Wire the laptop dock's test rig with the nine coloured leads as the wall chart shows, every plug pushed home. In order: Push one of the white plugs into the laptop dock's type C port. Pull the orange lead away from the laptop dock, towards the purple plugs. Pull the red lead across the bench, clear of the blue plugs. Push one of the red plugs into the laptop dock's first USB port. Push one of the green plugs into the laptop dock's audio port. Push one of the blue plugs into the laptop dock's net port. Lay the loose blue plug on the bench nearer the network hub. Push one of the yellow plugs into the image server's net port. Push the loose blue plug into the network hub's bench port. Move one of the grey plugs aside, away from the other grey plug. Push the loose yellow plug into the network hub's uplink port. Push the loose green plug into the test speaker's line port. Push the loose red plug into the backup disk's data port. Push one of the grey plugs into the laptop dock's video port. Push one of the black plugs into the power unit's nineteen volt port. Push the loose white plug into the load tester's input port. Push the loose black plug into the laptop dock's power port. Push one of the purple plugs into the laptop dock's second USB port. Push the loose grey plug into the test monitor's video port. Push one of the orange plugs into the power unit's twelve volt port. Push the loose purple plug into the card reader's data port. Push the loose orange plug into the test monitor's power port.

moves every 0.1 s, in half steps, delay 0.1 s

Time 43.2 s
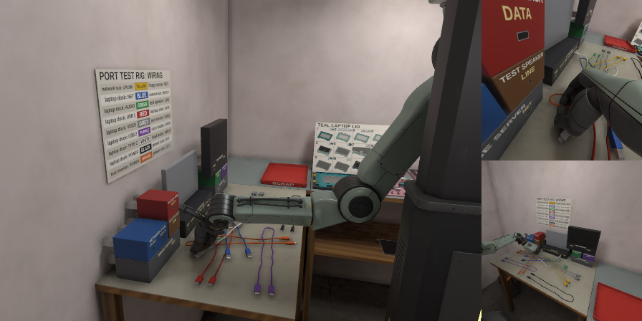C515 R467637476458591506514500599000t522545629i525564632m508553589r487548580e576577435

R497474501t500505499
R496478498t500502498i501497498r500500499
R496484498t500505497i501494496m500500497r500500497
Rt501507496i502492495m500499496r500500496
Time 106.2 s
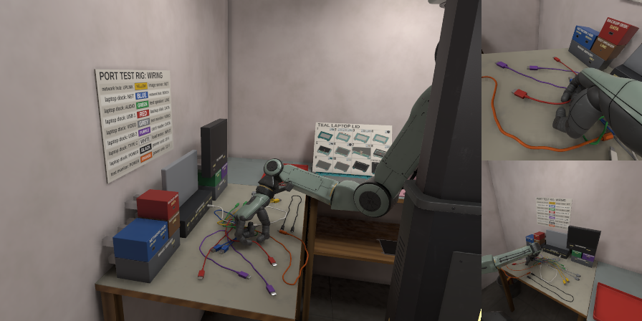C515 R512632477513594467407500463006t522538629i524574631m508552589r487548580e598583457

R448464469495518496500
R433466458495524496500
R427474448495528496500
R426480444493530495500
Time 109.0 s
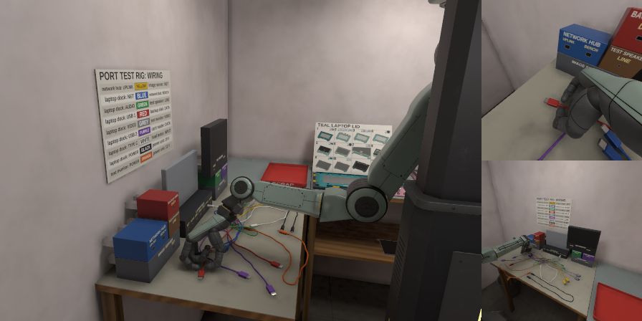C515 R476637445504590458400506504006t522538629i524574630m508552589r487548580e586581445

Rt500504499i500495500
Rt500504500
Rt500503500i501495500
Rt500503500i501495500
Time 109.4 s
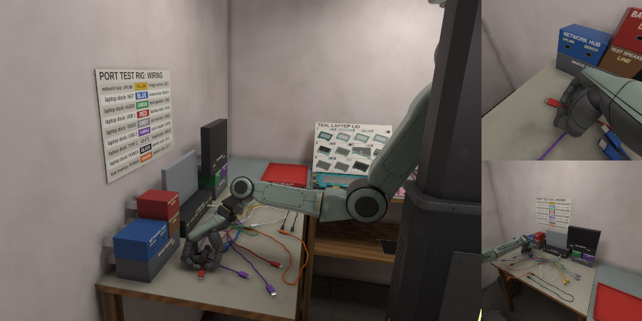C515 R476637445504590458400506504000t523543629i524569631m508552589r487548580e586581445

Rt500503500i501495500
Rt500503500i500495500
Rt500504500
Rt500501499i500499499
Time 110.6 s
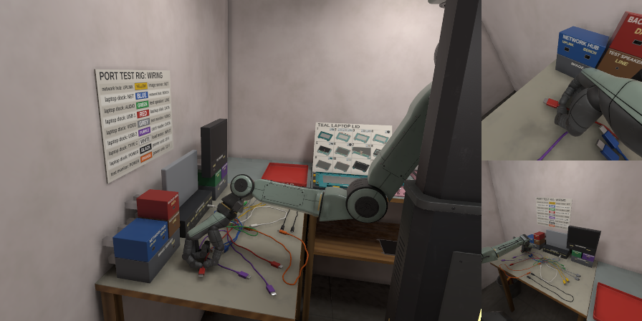C515 R476633445504590458400506505000t522546629i525564631m508552580r487549572e586581445

R500472500
R500476500m500501497r500501497
R500482500
R500488500
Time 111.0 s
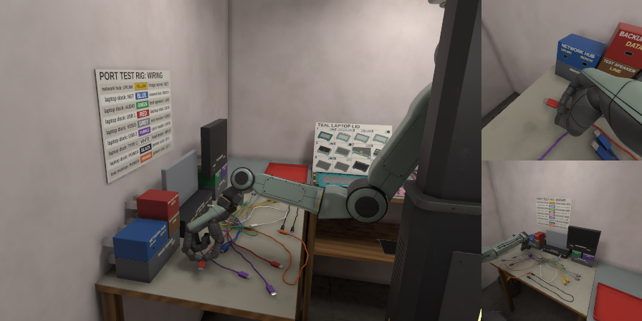C515 R476629445504590458400506505000t522546629i525564631m508553577r487550569e586581445

R500494500r500501499
hold
hold
R502496505
R502490514500506500500
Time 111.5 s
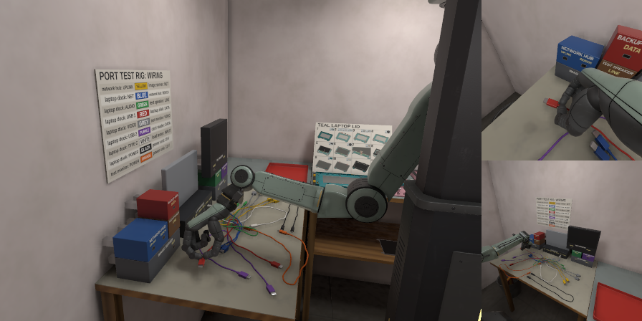C515 R476628445504590458400507504000t522546629i525564631m508553577r487551568e586581445

R509482534499524497500
R515478555499540497500
R517480566501550498500t500505497
R516484573501554498500t500506497i501494497m500501499
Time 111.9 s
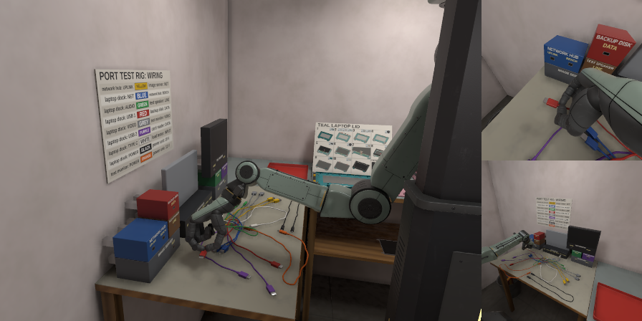C515 R478624454496590457404508526000t522546629i525564631m508553577r487551568e592583445

R515486574501556498500t501507496i502493496
R513490574501558498500t501508496i502492496
R512494573501556498500t501509496i501491495
R511498575501556498500t501510495i501490494
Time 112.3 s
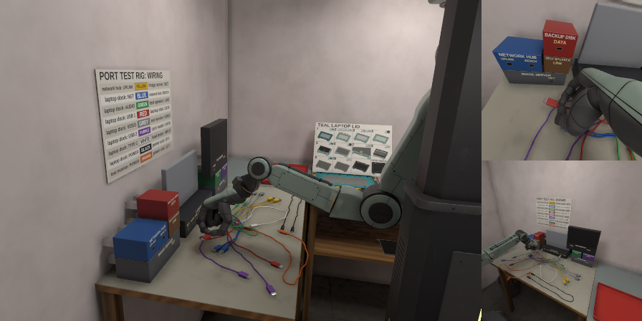C515 R481621470479590462424509564000t522546629i526564631m508554576r487551568e597585444

R509502574503558497500
R507506573503558497500
R504508571503556497500
R502514571503556497500
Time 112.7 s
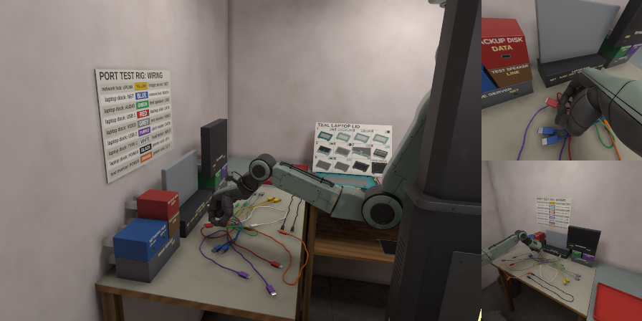C515 R482622488467591475458510590000t522546629i525563631m508554576r487551568e596585444

R499518567503556497500
R495524566503556497500
R487530564506554496500
R481534557504550495500
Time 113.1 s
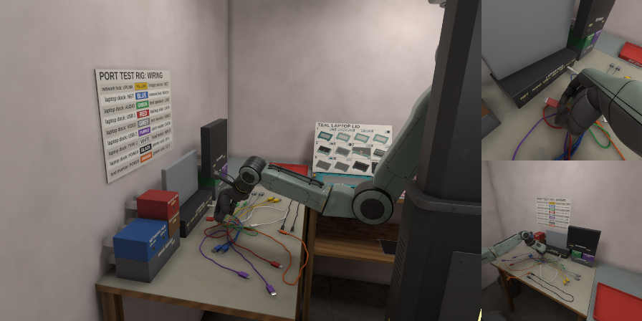C515 R482626503461592492499509600000t522546629i525564631m508554576r487551568e586581447

R478526540503536497500
R478518525503522497500
R484512512
R489504504500504500500
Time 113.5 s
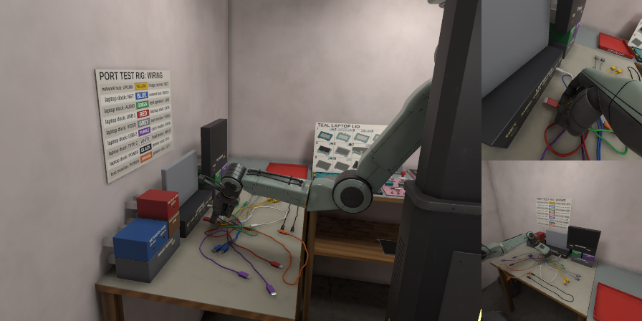C515 R477632512462593502522507597000t522546629i525564631m508554576r487551568e576575450

Rt501507496i501493496
Rt501505497i501495497
Rt501505498
hold
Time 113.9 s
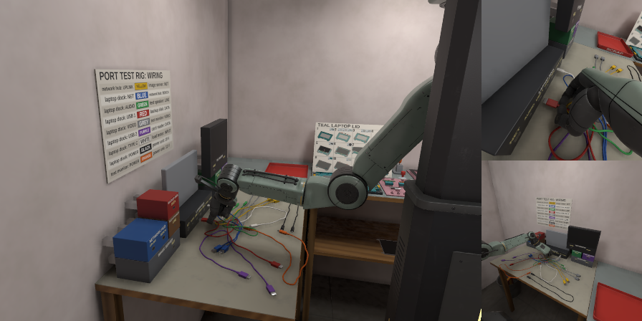C515 R476632512462592503523507597000t522546629i525564631m508554576r487551568e575574450

hold
R502500501503502508500
R502502501506502516500
R500502500504502515500
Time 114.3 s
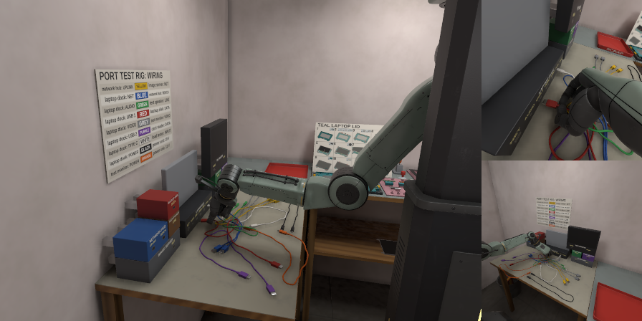C515 R476632512458591504524506597000t522545629i525564631m508554576r487551568e578576449

R495500502503502508500
R490500502503500503500
R488500501
R488500503
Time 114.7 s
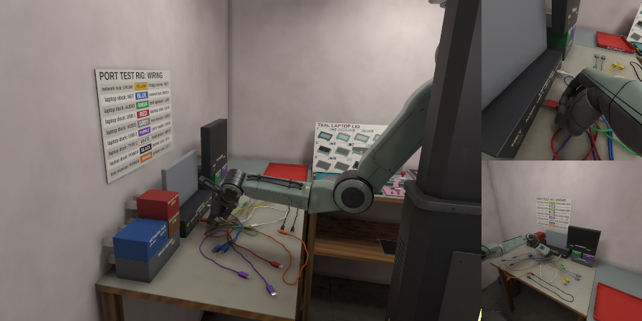C515 R474632513453588507524505597000t522545629i525564631m508554576r487551568e578576449

R488498503
R490498502
Rt502507497i501493496
Rt502507496
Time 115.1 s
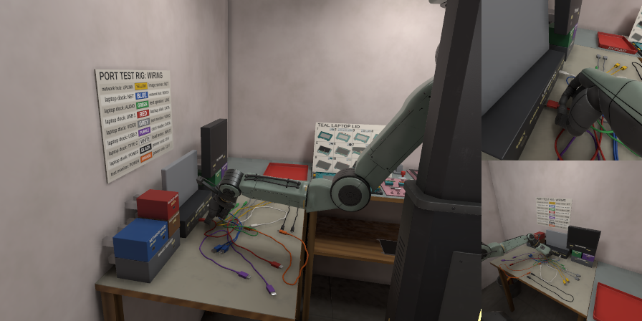C515 R473632513453588507524505597000t521546629i525564631m508554576r487551568e577575450

Rt502508496i502491495
R496498500t502510495i502490494
R502498501
R510502498
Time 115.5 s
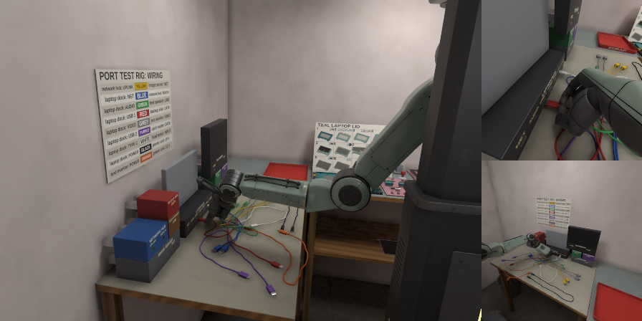C515 R473632513453588507524505597000t521546629i525564631m508554576r487551568e577576450

R515504496501500498500t502509496i502491495
R515500496t502506497i502494496r500501499
R510498498t501505498i501495497
hold
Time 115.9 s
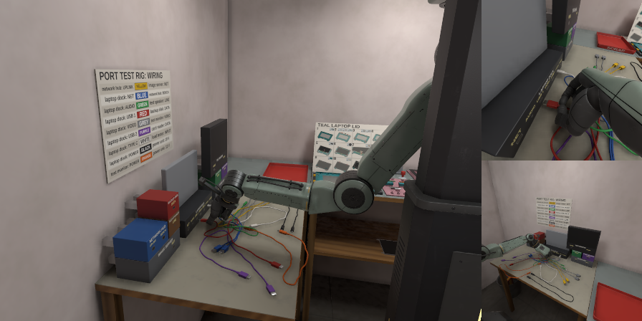C515 R476632513454588507524505597000t522546629i526564632m508554576r487552567e580577449

Ri500494497
hold
hold
hold
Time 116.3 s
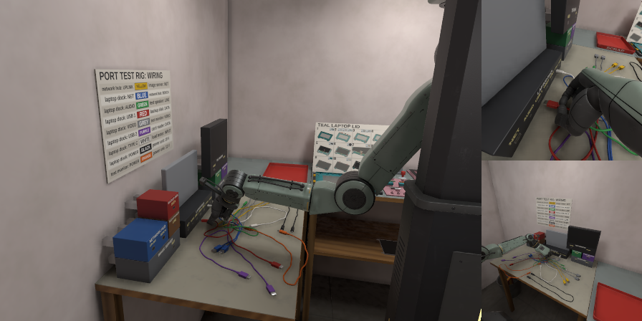C515 R476632513454588507524505597000t522546629i525564632m508554576r487552567e580577449

R501500498511502500500
R501498498524504500500
R500498496530504500500t501506497i501494496r500499501
R498498495530504500500t501505497
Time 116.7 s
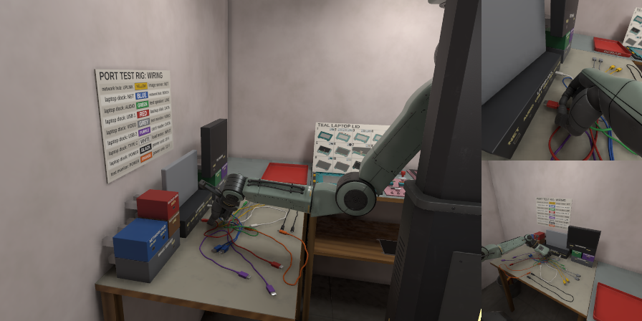C515 R476632513454587518526493596000t522546629i525564632m508554576r487552567e580578446

R495498496522502499500t501506497i501493496
R492498499513500499500i501494497
R490500502t501505498
R489500504
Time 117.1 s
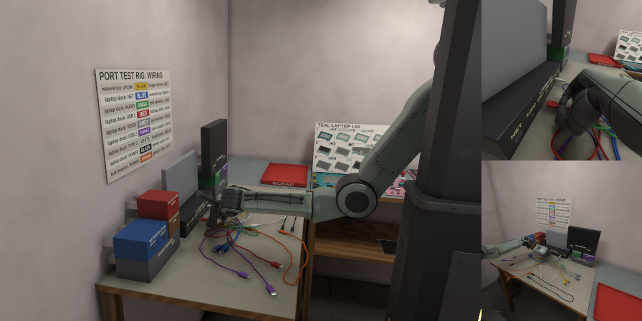C515 R475631513455584531527479594000t522546629i525564632m508554576r487551568e578577444

R488498503
R488500503
hold
Rt502506497i502493496
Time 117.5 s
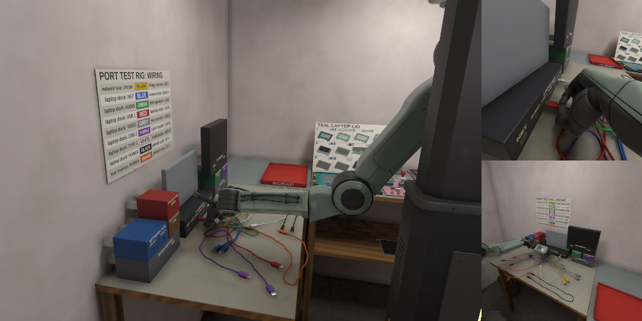C515 R473632514455584531527479594000t521546629i525564632m508554576r487551568e575576445

Rt502507496i502492495
Rt502508496
Rt501509495i501491494
Rt501510495i501490493
